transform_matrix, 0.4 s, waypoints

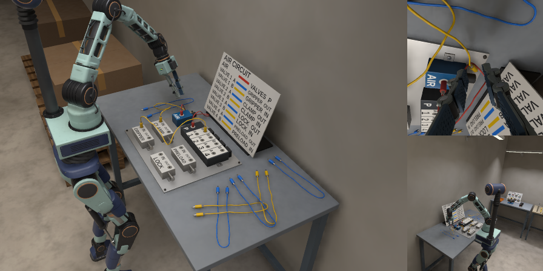R 531 129 111, 23 -38 -90, 85 53 0, 27. Base. Camera -188 -1448 1161, 38 70 -61, 88 -48 1
matrix: -0.470 0.851 0.235 0.531 0.762 0.526 -0.378 0.129 -0.445 0.001 -0.896 0.111; gripper: 0.027
base: 0.000 0.000 0.000

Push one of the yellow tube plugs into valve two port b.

matrix: -0.324 0.939 0.117 0.537 0.882 0.344 -0.321 0.111 -0.342 -0.001 -0.940 0.044
